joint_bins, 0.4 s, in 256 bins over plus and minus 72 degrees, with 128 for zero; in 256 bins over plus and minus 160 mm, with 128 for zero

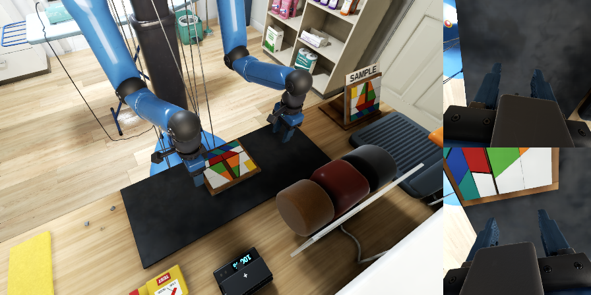R joints -13 12 99 0 -111 -77, 490 -119 852, 0 0 -100, 100 0 0, 60. L joints 3 10 101 0 -111 88, 488 233 846, 0 0 -100, 100 0 0, 46. Torso joints 678. Base. Camera 836 -210 1449, -53 29 -80, 48 88 0

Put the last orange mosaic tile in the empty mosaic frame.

143 126 131 128 127 113 163 128 128 128 128 128 128 125 128 128 128 128
